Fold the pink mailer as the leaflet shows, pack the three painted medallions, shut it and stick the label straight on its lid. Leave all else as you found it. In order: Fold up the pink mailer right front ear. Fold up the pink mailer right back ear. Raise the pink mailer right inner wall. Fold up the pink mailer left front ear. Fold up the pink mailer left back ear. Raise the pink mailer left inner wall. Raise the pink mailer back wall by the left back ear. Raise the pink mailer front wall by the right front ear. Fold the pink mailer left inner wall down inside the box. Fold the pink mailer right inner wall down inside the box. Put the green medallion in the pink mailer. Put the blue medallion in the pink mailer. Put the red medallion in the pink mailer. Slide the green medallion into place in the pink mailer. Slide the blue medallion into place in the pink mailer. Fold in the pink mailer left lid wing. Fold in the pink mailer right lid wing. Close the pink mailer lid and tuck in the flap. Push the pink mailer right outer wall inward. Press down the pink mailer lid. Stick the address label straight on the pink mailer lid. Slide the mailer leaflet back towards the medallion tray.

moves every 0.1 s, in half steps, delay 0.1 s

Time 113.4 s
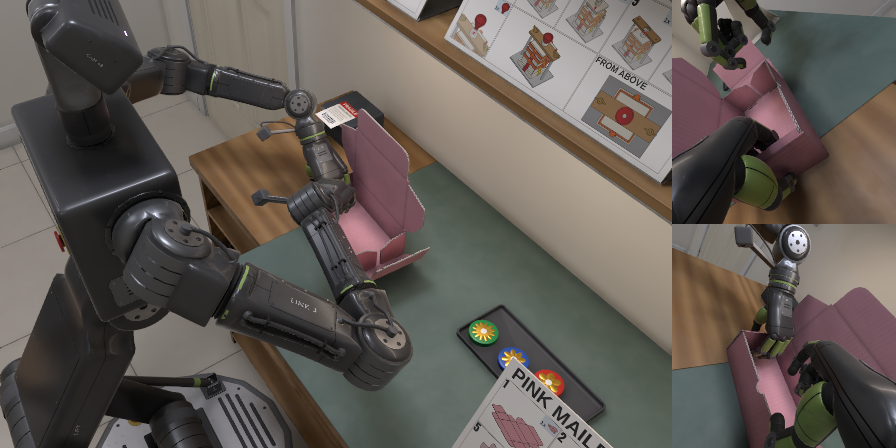C546 R494747491510598517531481593032t516514608i516580609m507544574r490540566l479538561e512714392 L491771524503600496450505587007t516463622i522441623m505441623r487440620l472441609e409707562

R465490515498538504500 Lt501482494i499511497l501501500
R468490514498536504500
R466490513498536504500
R466490513498538504500
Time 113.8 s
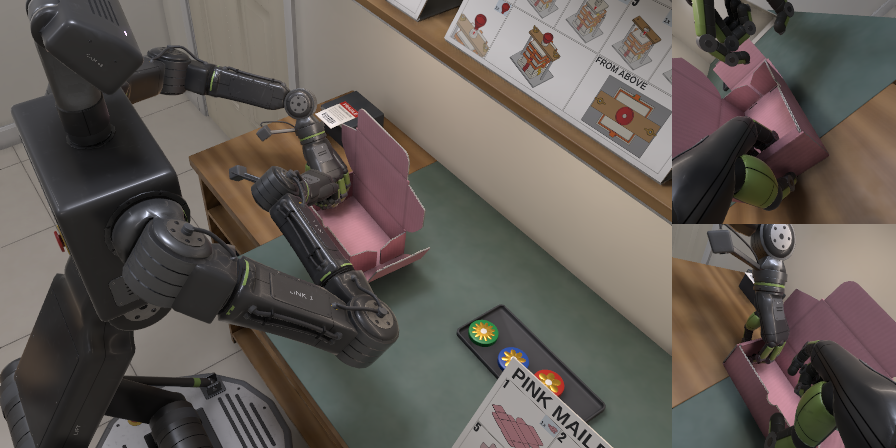C546 R487745495511598514556483581032t516514608i516580609m507544574r490540566l478539560e507722407 L491770524503600496450505586007t516463622i522441624m505441623r487440620l473441609e409707562

R465492515498538504500
R466494518497536503500
R461498529497532503500e458510582
R454510552498522504500e453506584
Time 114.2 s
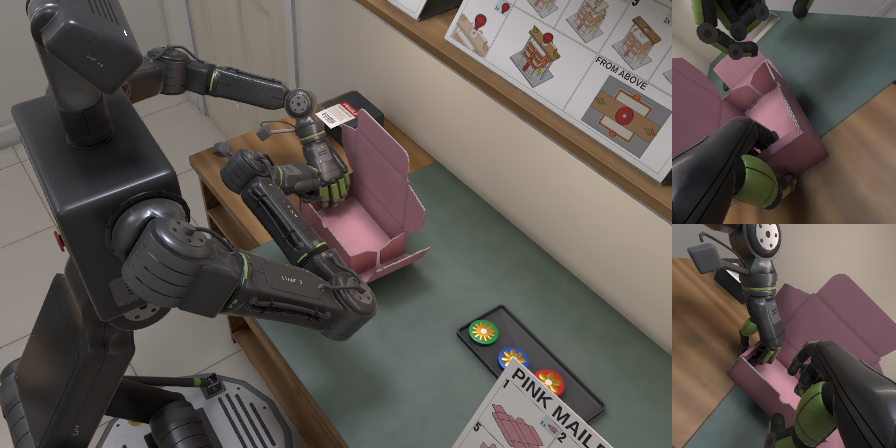C546 R479744499512599509576485563032t516514608i516580609m507544574r490540566l478539560e498726424 L491770524503600496450505586007t516463622i521441624m505441623r487440620l473441609e409707562

R453522569499510502500e453500578 Li499512495
R460532563500504500500e471486562
R471532546e490476544
R486520522
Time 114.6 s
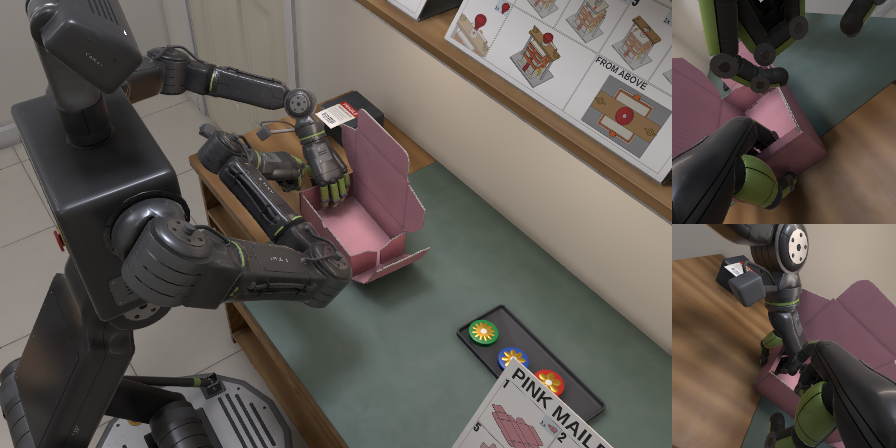C546 R470749512511599508581486556032t516514608i516580609m507544574r490540566l478539560e491724438 L491771525503600495450505586006t516463622i521442624m505441623r487440620l473441609e409707562

hold
hold
hold
hold
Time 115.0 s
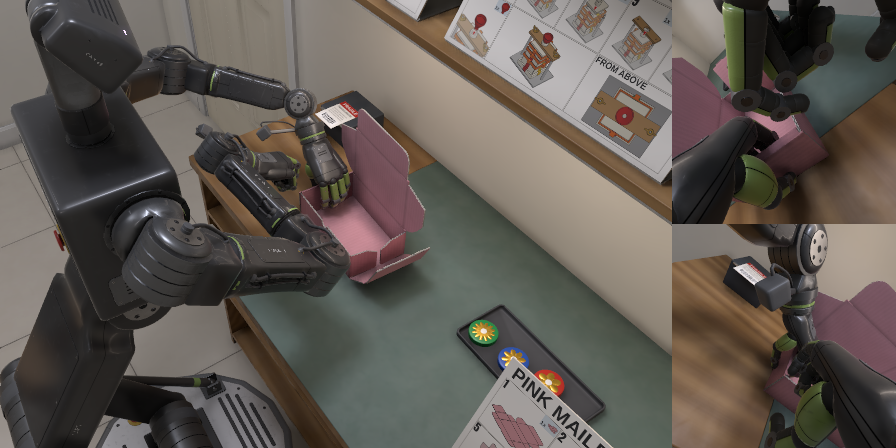C546 R469751514511599508581486556032t516514608i516580609m507544574r490540566l478539560e491723439 L491771524503600496450505586006t516463622i521442624m505441623r487440620l473441609e409707562

R501498498
R502498496 Lt502484494r501501500l499502499
R500498496
hold
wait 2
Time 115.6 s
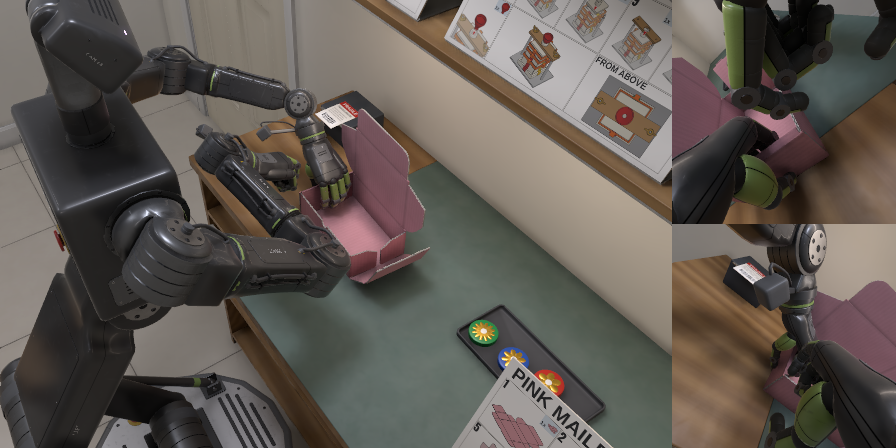C546 R469751514511599508581486557032t516514608i516580609m507544574r490540566l478539560e491724438 L491771524503600496450505587006t516463622i521442624m505441623r488440620l472442608e409707562

R501498498t500499502i500501503m500500502
Rt501494509i500508511m499501515r500498508l501499502
Rt501486514i502518515m498518538r499502529l502496516
Rt500479513i503520511m498549547r497531552l498514541
Rt498482506i505513504m499558533r498557546l493550544
Rt501489501m500537513r499556524l492563525 Li499511496l501501500
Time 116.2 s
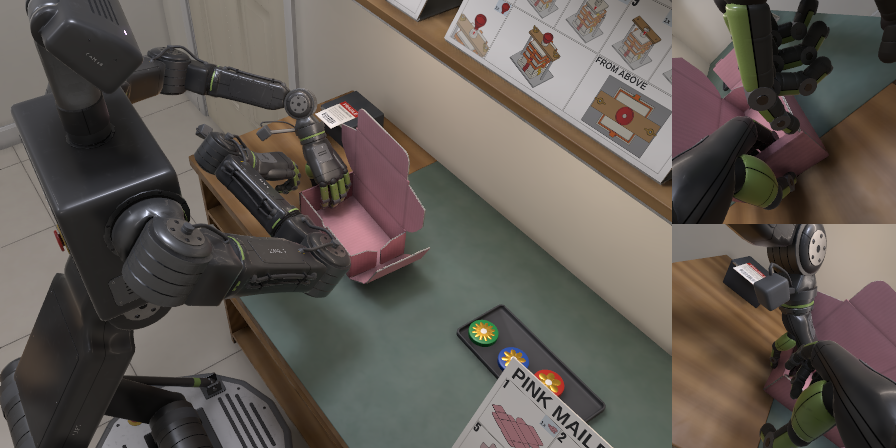C546 R469751514511599508581486557077t516496624i518601625m504574621r488554611l479542592e491724438 L491771524503600496450505587006t516463622i521442624m505441623r488440620l472442608e409707562

Rt499495499i502503499m500519500r500533504l494546502
Rm500508499r500515498l500518495
Rr500510499l500508496
Rm500503500r500507499 Lt501487495i499508497m500505498r500501500
